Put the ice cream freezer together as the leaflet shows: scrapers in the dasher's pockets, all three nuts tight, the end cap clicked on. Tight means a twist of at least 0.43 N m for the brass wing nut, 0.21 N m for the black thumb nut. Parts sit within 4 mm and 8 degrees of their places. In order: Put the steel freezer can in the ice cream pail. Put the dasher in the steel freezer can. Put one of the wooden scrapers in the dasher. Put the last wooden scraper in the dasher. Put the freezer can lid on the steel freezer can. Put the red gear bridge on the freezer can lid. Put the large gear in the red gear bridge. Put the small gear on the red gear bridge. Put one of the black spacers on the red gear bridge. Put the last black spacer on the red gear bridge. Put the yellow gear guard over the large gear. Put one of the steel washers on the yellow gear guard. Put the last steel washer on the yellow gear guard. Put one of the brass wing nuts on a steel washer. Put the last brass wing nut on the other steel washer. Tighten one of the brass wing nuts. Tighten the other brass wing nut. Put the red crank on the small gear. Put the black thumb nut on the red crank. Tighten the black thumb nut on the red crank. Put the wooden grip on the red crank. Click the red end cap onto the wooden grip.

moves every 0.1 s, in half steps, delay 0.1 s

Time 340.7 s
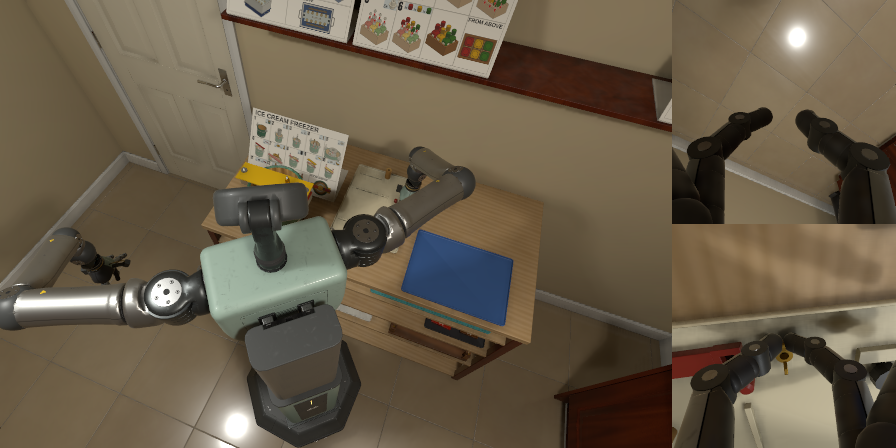C558 R587826474497600494464493407000t500490644i523597634m500507646r477597634e599711418 L316819387499600500517500401019t500519645i523398629m500483647r477397629e330710324

R500490498i500493505r500493505
R502484498m500489495r500493505
R498478496t500507497r500493504
R490468496i500496503r500494504
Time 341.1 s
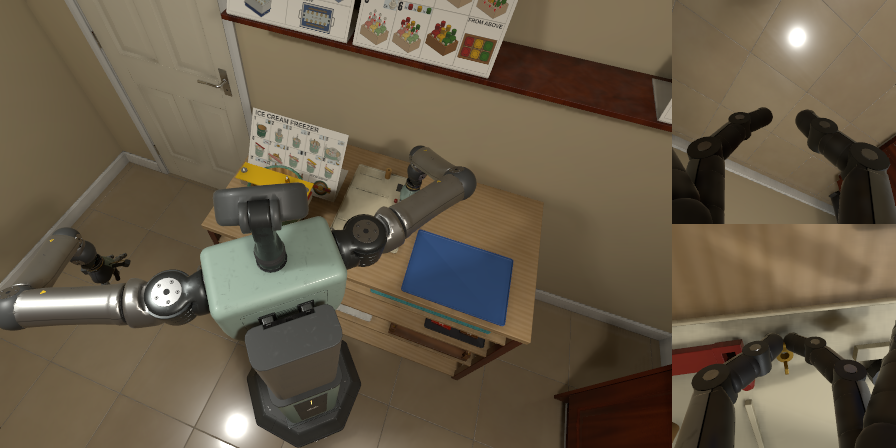C558 R588824474497600494464493407000t500491645i523590639m500507646r477590639e600711417 L316819387499600500517500401019t500519645i523398629m500483647r477397629e330710324

R478456498i500495503r500495503
R456436501i500496502r500495503
R436424505i500499500r500498501
R420426509i500499500r500498501
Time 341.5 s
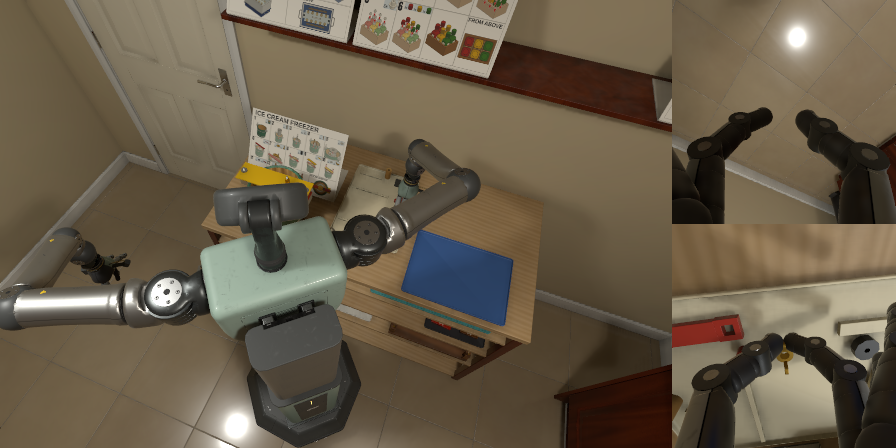C558 R580812474497600494464494407000t500491644i523585642m500507646r477583643e601708415 L316819387499600500517500401019t500519645i523398629m500483647r477397629e330709324

R410436511i500497502
R408442509
R406444505498500500500i500496502r500499500
R408448501i500499500e467470540
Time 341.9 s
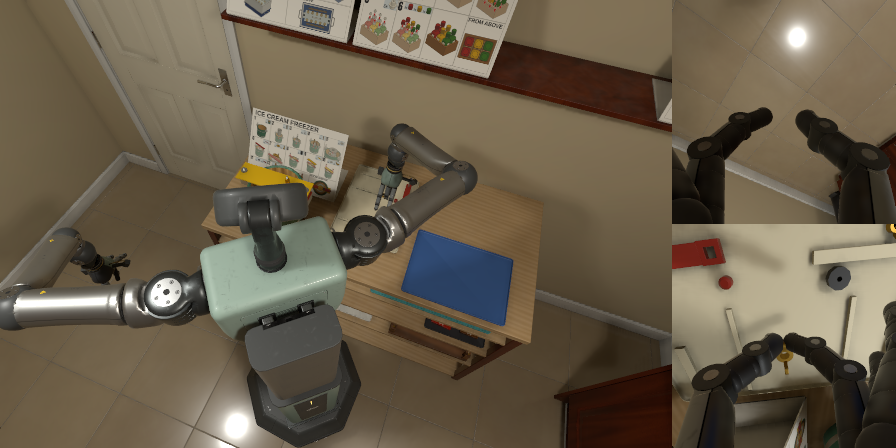C558 R561798476498600494464494407000t500491644i523583643m500507646r477583643e597705422 L316819387499600500517500401019t500519645i523398629m500483647r477397629e330710324

R404446497e461460542
R406442493i500499500r500497501e457450541
R406442491i500497501e451448541
R408444489e448448537
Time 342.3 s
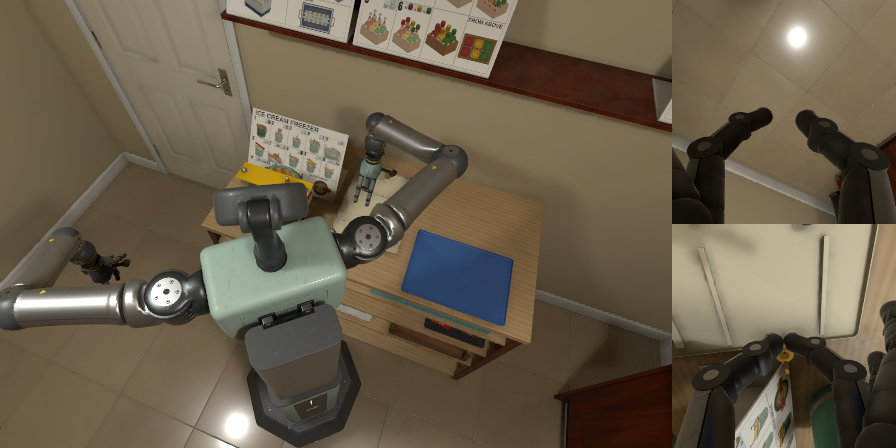C558 R539786476498600494464493407000t500491644i523581644m500507646r477580644e588695430 L316819387499600500517500401019t500519645i523398629m500483647r477397629e330709324

R408444485e448450533
R408444483e442446531
R408444481e438444527
R408444477500498500500e434440523
